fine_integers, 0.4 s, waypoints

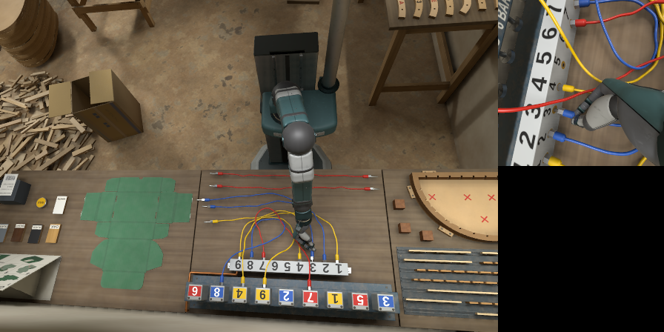R 586 96 35, 68 57 -47, -1 -63 -78, 0, tips 13 38 125, 16 54 126, 6 44 72. Base. Camera 756 30 1388, -37 -14 -92, -5 99 -14
58646,9566,3483,-21264,4094,-8192,0,1326,3797,12473,1619,5370,12622,604,4380,7221,0,0,0

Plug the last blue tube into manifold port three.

61109,9783,3853,-21136,4017,-8341,0,1825,6642,11183,2221,2392,11128,607,4382,6751,22,0,-5
